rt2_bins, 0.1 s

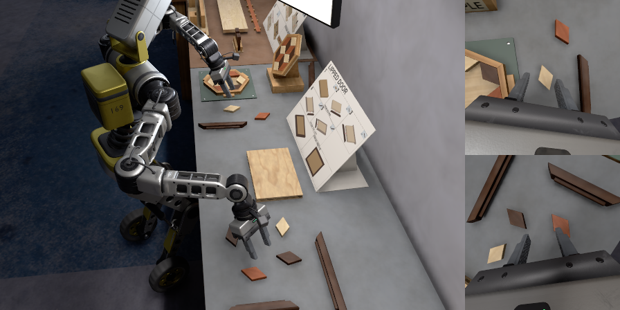R 76 -717 909, 10 -43 -90, -97 -24 0, 51. L 427 -35 928, 29 -31 -91, -73 -68 0, 51. Base. Camera -360 -1220 1897, 41 60 -69, 83 -56 0

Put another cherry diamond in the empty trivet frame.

0 120 122 122 128 128 124 137 127 125 119 128 128 127 137 128 128 128
